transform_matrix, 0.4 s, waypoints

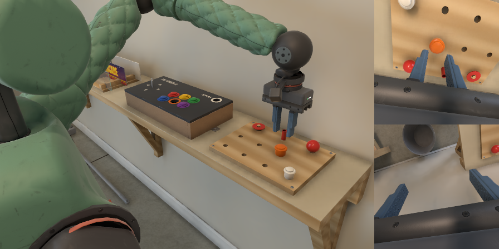R 657 -341 319, 0 0 -100, 0 100 0, 110. L 633 -41 96, 0 0 -100, -7 100 0, 30. Camera 60 -426 491, 50 72 -49, 80 -60 -7
right matrix: -1.000 0.000 -0.002 0.657 0.000 1.000 0.000 -0.341 0.002 0.000 -1.000 0.319; gripper: 0.110
left matrix: -0.997 -0.074 0.004 0.633 -0.074 0.997 0.000 -0.041 -0.004 0.000 -1.000 0.096; gripper: 0.030

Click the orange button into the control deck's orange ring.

right matrix: -1.000 0.000 -0.001 0.657 0.000 1.000 -0.001 -0.340 0.001 -0.001 -1.000 0.319
left matrix: -0.997 -0.074 0.004 0.633 -0.074 0.997 0.000 -0.040 -0.004 0.000 -1.000 0.051
